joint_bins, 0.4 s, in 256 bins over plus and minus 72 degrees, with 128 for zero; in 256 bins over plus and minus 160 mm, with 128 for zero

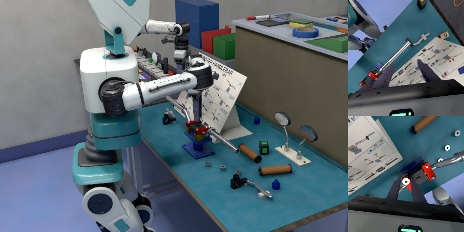R joints 98 -4 -98 81 -81 82 -68, 408 94 146, 0 0 -100, -47 -88 -1, 34. L joints 124 63 -110 117 -72 97 30, 376 302 248, -4 5 -100, 35 93 3, 81. Torso joints 338. Base. Camera 40 -1574 930, 14 90 -41, 98 -17 -5

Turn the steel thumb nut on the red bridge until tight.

125 128 131 128 125 131 44 0 128 128 128 128 128 128 128 161 128 128 128 128
